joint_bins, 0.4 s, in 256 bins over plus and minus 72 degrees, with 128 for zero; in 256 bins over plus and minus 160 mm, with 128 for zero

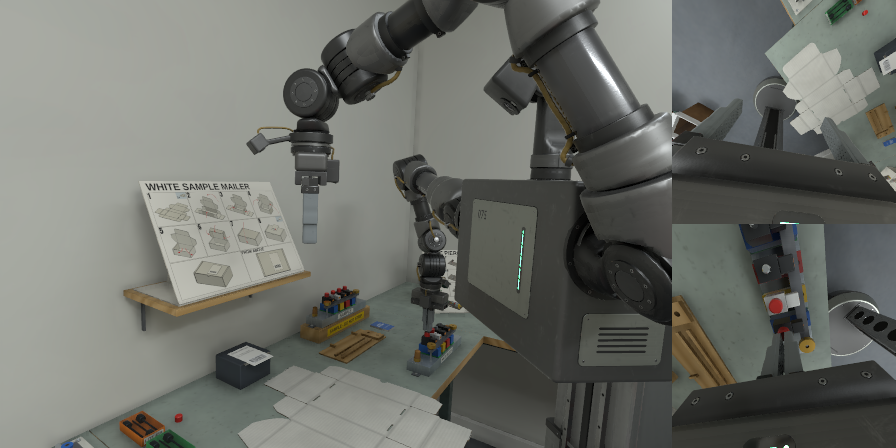R joints -25 112 -83 127 19 -15 38, 51 -574 121, 1 0 -100, -76 65 -1, 4. L joints 154 -6 -135 96 -27 58 -160, 457 9 517, 0 0 -100, 0 -100 0, 110. Torso joints 837. Camera 467 640 605, -8 -99 -12, -100 8 3

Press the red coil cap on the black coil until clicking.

128 125 130 125 126 127 129 16 128 128 128 128 128 128 128 255 128
